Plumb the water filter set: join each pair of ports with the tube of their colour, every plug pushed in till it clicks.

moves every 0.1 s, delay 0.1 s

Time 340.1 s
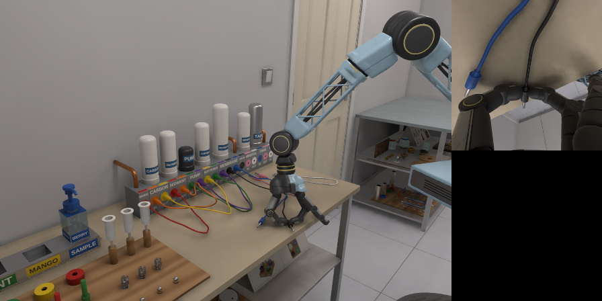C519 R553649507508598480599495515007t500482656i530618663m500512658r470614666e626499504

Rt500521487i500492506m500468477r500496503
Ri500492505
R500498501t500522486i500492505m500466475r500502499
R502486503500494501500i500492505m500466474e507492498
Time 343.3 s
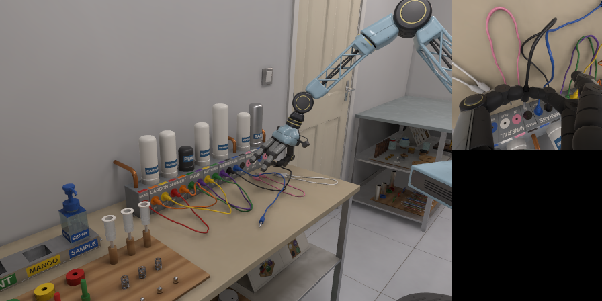C519 R548626583463593492428467440007t500482657i530595676m500513659r470608670e660485575

R474502520488492514500e516540562
R476505522486495515500e517547563
R477511523486497515500e514552558
R478521522488500514500e509556551
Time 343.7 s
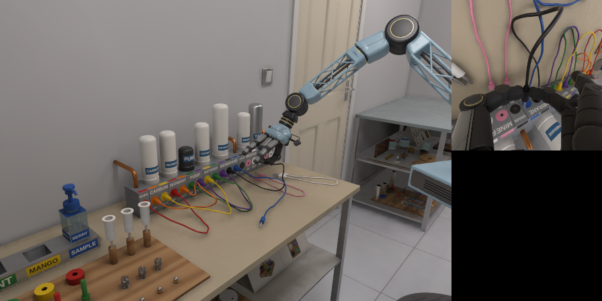C519 R537626591449581473444444438007t500482657i530595676m500513659r470608670e666500599

R479528520490502512500e505557544
R483526516493502509500e503550534
R488520512495502506500e502538524
R493511505497502504500e502521513
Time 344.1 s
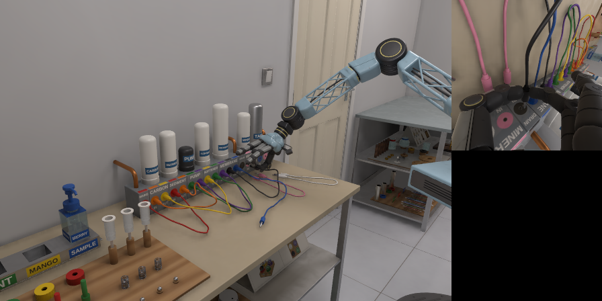C519 R529636599438570464453430446007t500482657i530595676m500513659r470608670e668521616

Rt500520487i500498501m500469478r500499501
Rt500517489i500494503m500473482r500497502
Rt500514491i500491503m500477486r500495503
Rt500511494i500494502m500482490
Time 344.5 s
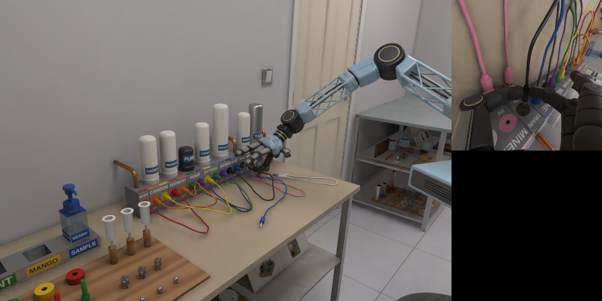C519 R528638600435567464454428448007t500482657i530591678m500513659r470606672e668526619

Rt500510494i500501500m500484491r500500499
R499500501i500504499r500501499
R497501503i500505498r500499500
R496501504r500496502
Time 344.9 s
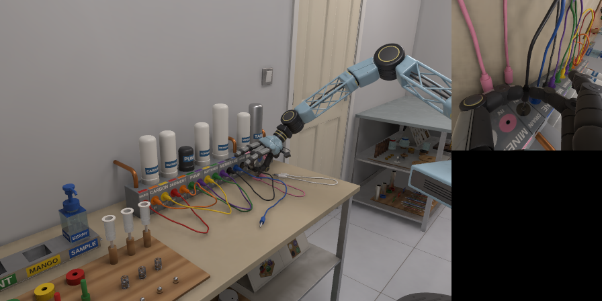C519 R528638600435567464454428448008t500482657i530590678m500513660r470604672e668526619

R496501503
R496501502i500502499r500496502
R496501503
R495500504
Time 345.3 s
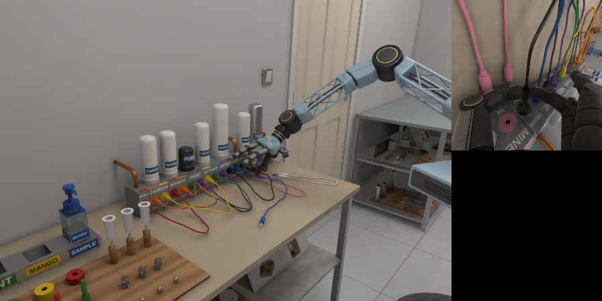C519 R526639601435567464454428448008t500482657i530593677m500513660r470599675e667528619

R495499506r500497501
R494500506
R494500506
R495500506m500483490r500498501
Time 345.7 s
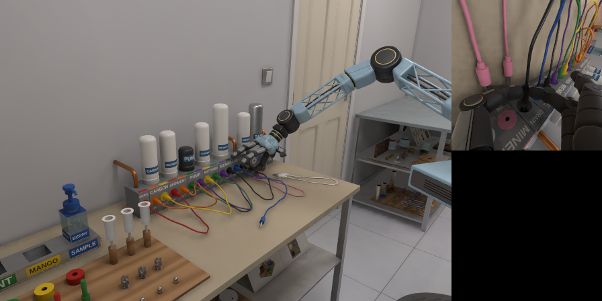C519 R524639603435567464454428448008t500482657i530594676m500513660r470596676e665529619

R495500506500500500500t500513492i500501500m500479487
Rt500516490m500475484r500499500
R497500503t500518489m500472481
R497500504t500520487m500469478
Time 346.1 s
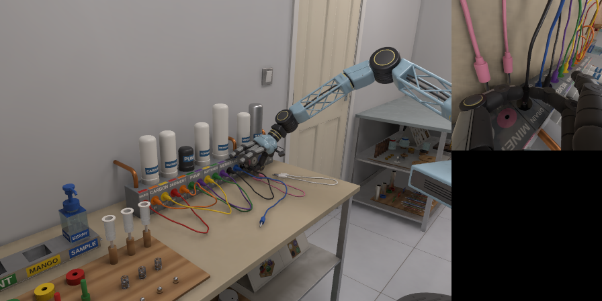C519 R522639604436567464454428448007t500482657i530595676m500513659r470594676e664530619

R496500504t500522485m500467475
R495500506
R493500508
R491500509t500522486m500466473
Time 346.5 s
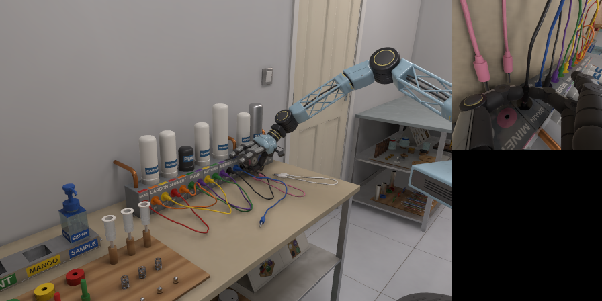C519 R522639605436567464454428448007t500482656i530595676m500513659r470595676e664530619

R490499511
R489499512
hold
R496500505
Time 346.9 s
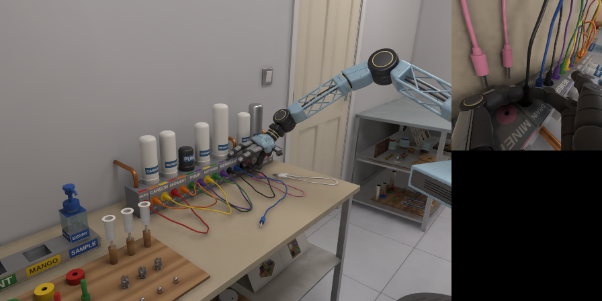C519 R520639607436567464454428448007t500482656i530595676m500513659r470595676e663531618

R497500503
R498500502
hold
hold
R500500501
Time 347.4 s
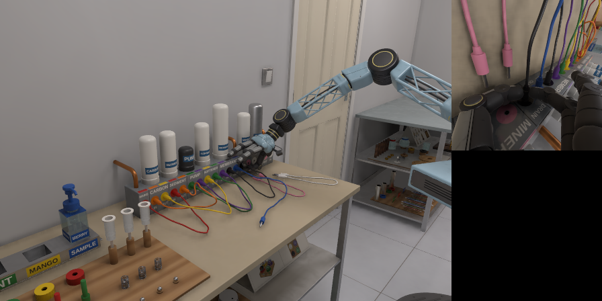C519 R520638607436567464454428448007t500482657i530595676m500513659r470595676e663531619

R501500500t500517490m500473481
Rt500506497m500489495
Rt500499500m500499500
Rm500499500
R499501500t500499499m500500499
R499501499m500500499
R500499499t500497500m500502500
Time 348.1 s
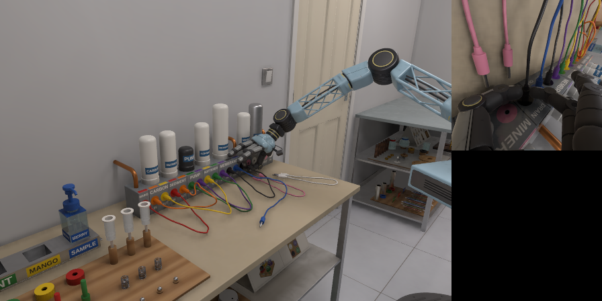C519 R520638607435567464454428448011t500480657i530595676m500514660r470595676e663531619

R503489499t500493500i500510495m500508500r500510495
R506477498501499499500t500491501i500519490m500510500r500517491
R513462497503499497500t500492501i500522486m500507500r500517490e512466489
R519454495505499495500t500496501i500514490m500503501r500516489e516455483
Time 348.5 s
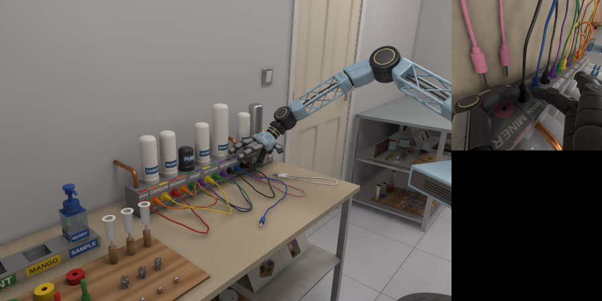C519 R522634606436568464454428448023t500474657i530605672m500521659r470604672e664527618

R523468492511499490500t500501501i500509492m500500501r500513491e504449469
R523490490517499484500t500503500i500511491r500509493e487449454
R521504489521498480500r500505495e475455446
R522511497524496478500t500502500i500508493r500502498e469468447
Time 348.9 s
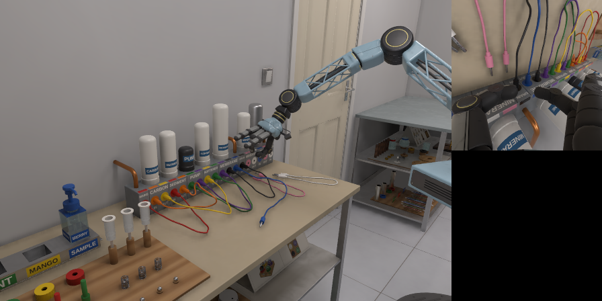C519 R531622604446580474446444438028t500472658i530618663m500524660r470623659e666508606

R521516504525494477500i500504497r500503497e465482453
R515516508522494480500r500503497e465490457
R511510508517496485500r500503497e471493463
R506503504510498492500r500503497e483496477
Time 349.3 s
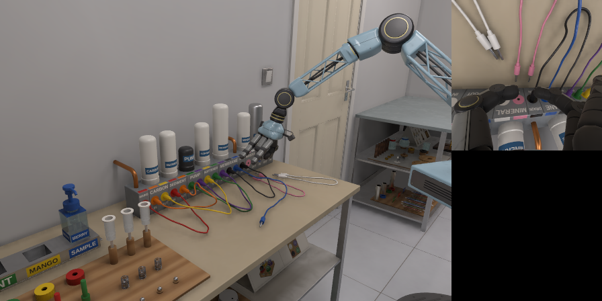C519 R539628605473596500440484421026t500474658i530624657m500523660r470619662e654498587

Rr500503497e492499490
Rr500503497
R500500499500500499500r500503497
Rr500505496
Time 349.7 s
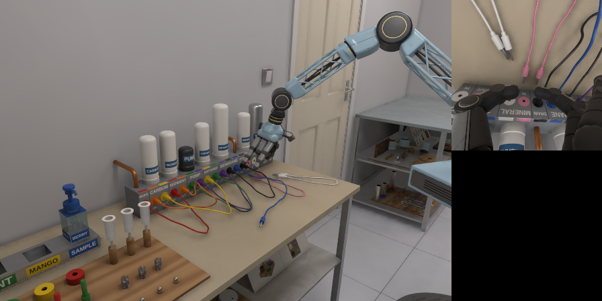C519 R541629606480598508441494419026t500474658i530625657m500523660r470617664e650497582

hold
R501501501
Rr500505495
R501501502r500504496
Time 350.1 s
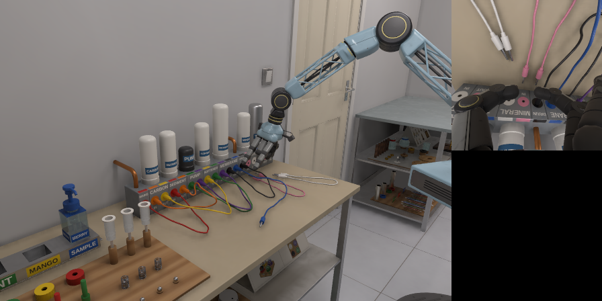C519 R541629606480598508441495419026t500474658i530625657m500523660r470621661e649497581

Rr500504496
R501500501r500503497
R501500500
hold
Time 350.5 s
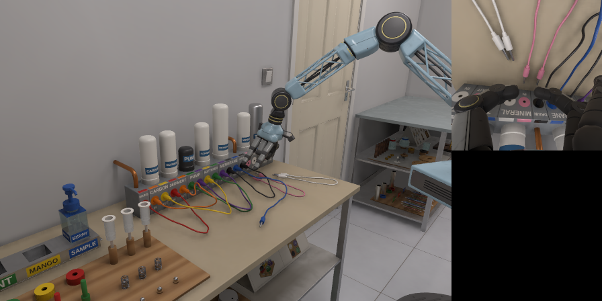C519 R541629607480598508441495419026t500474658i530625657m500523660r470620661e649498582

Rr500503497
R500504500r500503497
R500510501500499500500r500503497
R501520501r500503497
R501529501500499500500
